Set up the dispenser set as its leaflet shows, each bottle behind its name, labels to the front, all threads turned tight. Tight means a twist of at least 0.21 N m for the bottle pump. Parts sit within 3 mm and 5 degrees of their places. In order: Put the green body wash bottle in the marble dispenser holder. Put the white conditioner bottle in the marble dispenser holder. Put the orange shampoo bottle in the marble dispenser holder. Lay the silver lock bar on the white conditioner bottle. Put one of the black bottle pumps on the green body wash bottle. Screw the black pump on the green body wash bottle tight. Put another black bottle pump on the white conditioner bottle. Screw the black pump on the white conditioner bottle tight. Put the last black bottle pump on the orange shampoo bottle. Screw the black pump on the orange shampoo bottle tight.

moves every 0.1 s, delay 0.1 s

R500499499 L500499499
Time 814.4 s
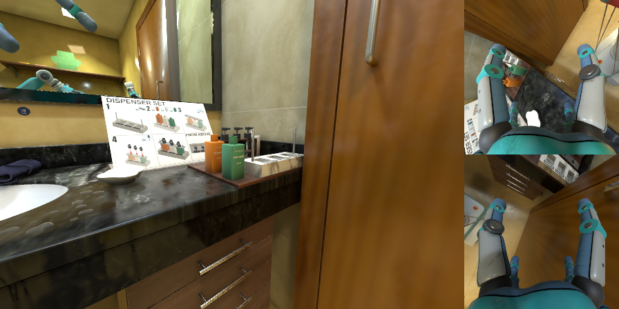C510 R583459311479583552593501536126t500427623i572500623m500572623r428500623e641460252 L457470302570567527534502406126t500573623i573500623m500427623r427500623e386485250 E475510

R500497499 L500497499
R500494499e500494495 L501494499e499494499
R501490499e500487492 L501489499e499488497
R501485499e500482491 L500485499e499484497
R500482499e500479493 L500481499e500481497
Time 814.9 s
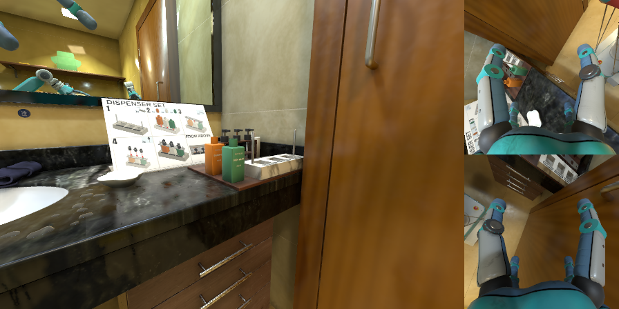C510 R583459311479583552593501536126t500427623i572500623m500572623r428500623e641458250 L457470302570567527533502406126t500573623i573500623m500427623r427500623e386484250 E475510

R500478499e500477495 L500478500e500477497
R500474499e500475498 L500474499e501474497
R500473499e500475498 L500474499e501475497
R500476500e500477497 L501476499e501477498
R500481500e501480497 L500481500e500480498
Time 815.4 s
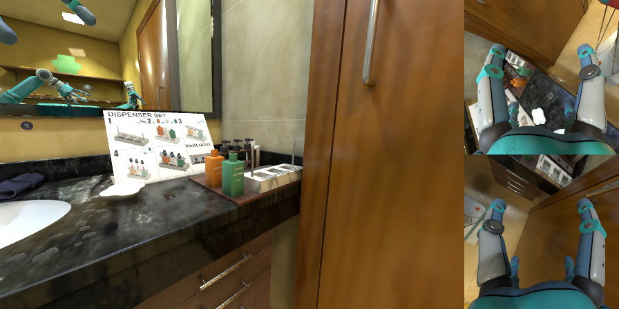C510 R583457311479583551593501536126t500427623i572500623m500572623r428500623e641456249 L457468302570567527533502406126t500573623i573500623m500427623r427500623e386482249 E475510

R500481500e501480497 L500481500e500480497
R500480499e501480496 L500480499e500481497
R501480499e501480497 L500480499e500481498
R501479499e501479497 L500479500e501480498
R500478500e500477497 L501478500e501478498
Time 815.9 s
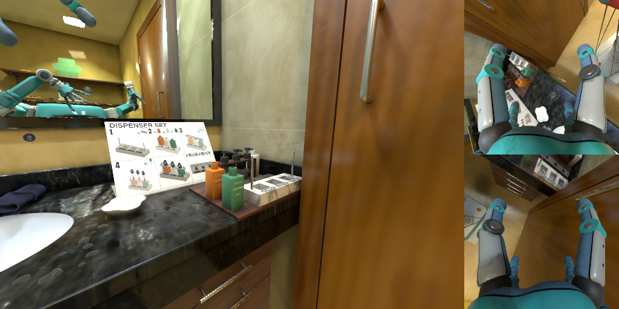C510 R583458311479583552593501536126t500427623i572500623m500572623r428500623e641456247 L457469302570567526534502406126t500573623i573500623m500427623r427500623e386482248 E475510

R500478500e500478498 L501478499e500479498
R500479499e500480498 L500479499e500480498
R500481499e501481497 L500481500e500482498
R500480500e500479498 L500480500e500481498
R500479500e500479498 L500479500e500480499
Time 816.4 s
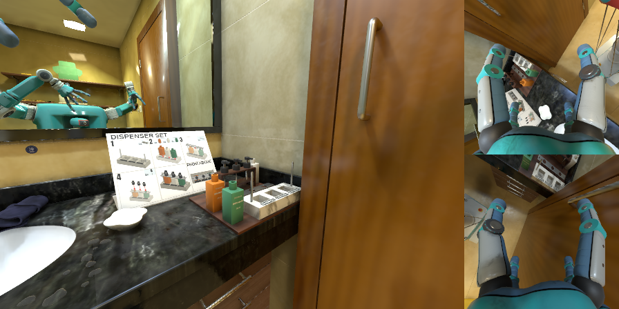C510 R583458311479583551593501536126t500427623i572500623m500572623r428500623e641455247 L457469303570567527533502406126t500573623i573500623m500427623r427500623e386482247 E475510

R500479499e500480498 L500480499e500480499
R500482499e500481497 L500482499e500482498
R500482500e501481497 L500482499e500482499
R500480500e500480498 L500480500e500481499
R500480500e500480499 L501480500e500481499
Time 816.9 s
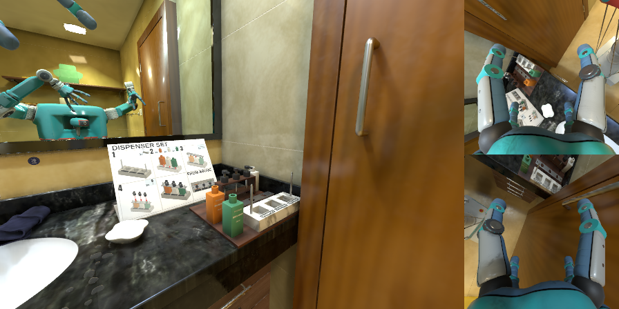C510 R583458312479583551593501536126t500427623i572500623m500572623r428500623e641454246 L457470303570567527533502406126t500573623i573500623m500427623r427500623e386481246 E475510

R500479499e500480498 L500479500e500480499
R500480499e500480497 L500480499e500481499
R500480499e500480498 L500480499e500481499
R500480499e500480498 L500480499e500481499
R501480500e500480498 L500480499e500480499
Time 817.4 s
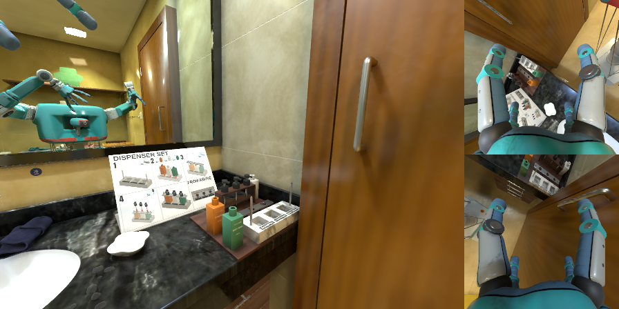C510 R583458312479583551593501536126t500427623i572500623m500572623r428500623e640454245 L457470303570567527534502406126t500573623i573500623m500427623r427500623e386481246 E475510

R501479500e500479497 L500480499e499480499
R500478499e499478497 L501478499e500479499
R500479499e499479497 L501479500e500480500
R500483499e500481496 L500482500e499482499
R500487500e500482494 L500487499e498485498
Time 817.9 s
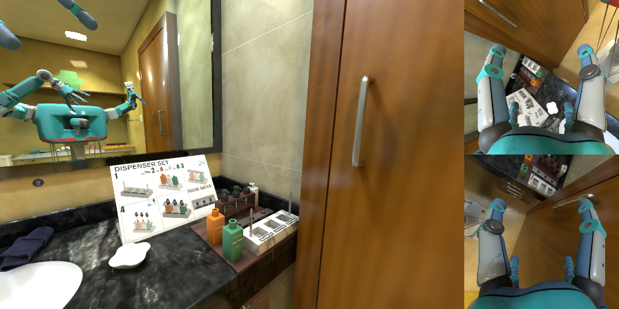C510 R583459312479583551593501536126t500427623i572500623m500572623r428500623e640453244 L457470303570567527534502406126t500573623i573500623m500427623r427500623e386481246 E475510

R500491500e500487494 L500492499e498491498
L500496499
R500498499
L501498500
hold
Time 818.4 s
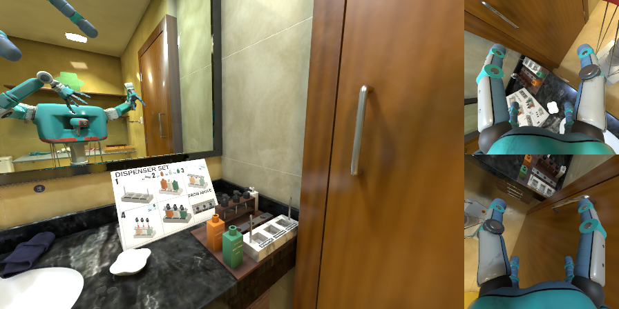C510 R583460312479583551593501536126t500427623i572500623m500572623r428500623e640453242 L457472303570567527534502406126t500573623i573500623m500427623r427500623e386482245 E475510

hold
hold
hold
L499500499500499498500e496500496
L496503498499498495500e491500491
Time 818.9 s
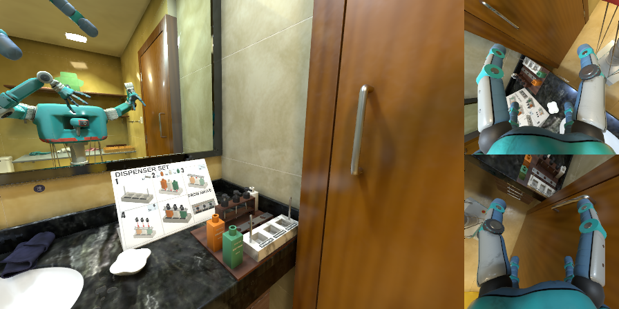C510 R583460312479583551593501536126t500427623i572500623m500572623r428500623e640453242 L457472303570566527534502406126t500573623i573500623m500427623r427500623e385482244 E475510

L494506497498497493500e486503484
L492507496497496491500e483501480
L490509496496494489500e480502474
L486513496494492487500e478504469
L483514496493490484500e478501465
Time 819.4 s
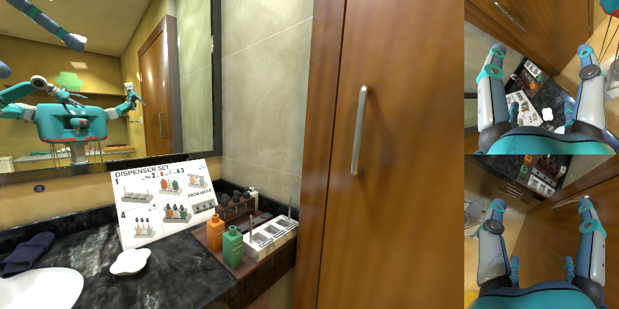C510 R583460312479583552593501536126t500427623i572500623m500572623r428500623e640453242 L452477301578554530542489410126t500573623i573500623m500427623r427500623e376483233 E475510

L478517496492487482500e477501458
L473517496491483481500e479499455
L468521497490479480500e481497451
Re500500499 L461523498489475479500e484493447
L452527498488471479500e488490444
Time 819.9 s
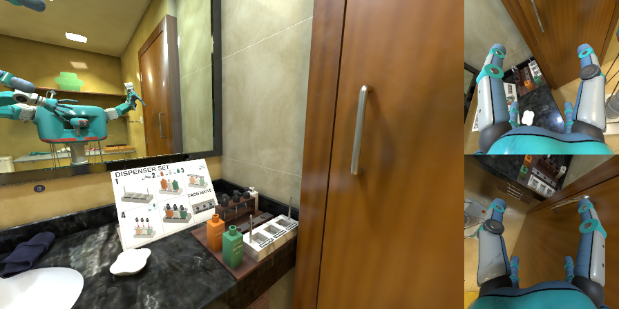C510 R583460312479583551593501536126t500427623i572500623m500572623r428500623e640453242 L436488300580532551560456433126t500573623i573500623m500427623r427500623e365482207 E475510

L444531496487467480500e493487446
L436535491487464482500e497486445
L430538485487461485500e502482449
L426541477486460487500
L425542467486460490500
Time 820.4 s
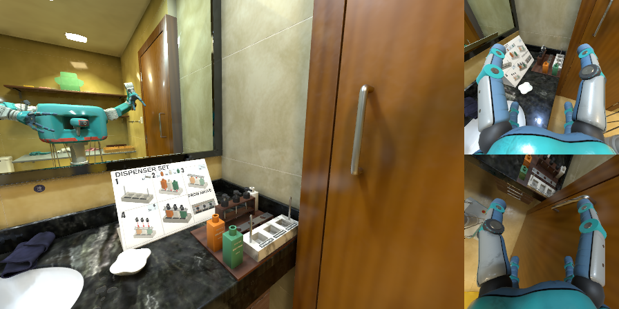C510 R583460312479583552593501536126t500427623i572500623m500572623r428500623e640453242 L400508294540529587567426494126t500573623i573500623m500427623r427500623e365474179 E475510

L428541458486460493500
L434537452487462495500
L441532448488466497500
L450528447488470499500
L460522451490475500500
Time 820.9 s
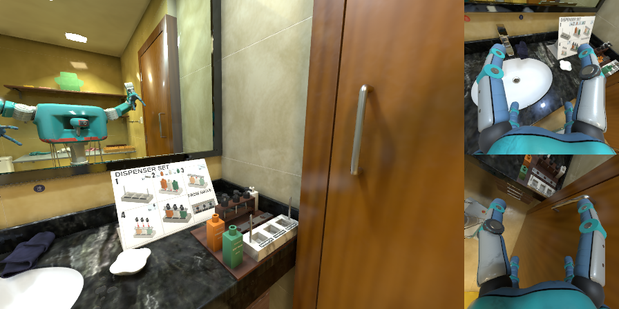C510 R583460312479583551593501536126t500427623i572500623m500572623r428500623e640453243 L366528268484549586545426551126t500573623i573500623m500427623r427500623e372462161 E475510

L470517458492480500500
L480511469494486500500
L489505482496492500500
L496501493498496500500
hold
